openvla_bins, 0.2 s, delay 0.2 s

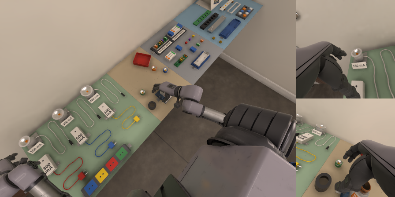R 65 -17 708, -33 38 87, -68 -73 6, 67, tips 15 6 125, 24 87 126, 5 88 126, -11 40 66, -27 38 59. L -599 302 565, -12 22 97, 96 29 5, 96, tips 15 12 123, 26 -105 124, 5 -106 125, -16 -106 122, -40 -102 103. Base. Camera 793, 0 -36 -93

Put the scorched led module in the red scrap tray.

139 122 131 117 125 187 178 128 128 128 128 128 128 128 128 128 128 128 128 128 128 128 128 128 128 128 128 128 255 128 128 128 128 128 128 128 128 128 128 128 128 128 128 128 128 128 128
